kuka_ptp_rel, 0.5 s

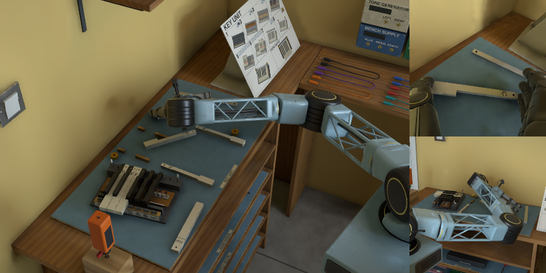R joints 36 105 100 98 -159 110 172, 897 -45 37, 55 -59 -59, -67 -73 11, 152, tips 0 -101 171, 30 98 173, 0 97 173, -30 100 173. Torso joints 444. Camera -124 1021 1223, 49 -57 -67, -76 -65 0

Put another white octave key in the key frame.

PTP_REL {A1 -0.22, A2 -0.82, A3 0.61, A4 0.07, A5 0.73, A6 0.55, A7 -0.29}
SET_index({index_x 0.0, index_y -1.8, index_z 0.3})
SET_middle({middle_x 0.0, middle_y -1.0, middle_z 0.3})
SET_ring({ring_x 0.0, ring_y -2.4, ring_z 1.8})
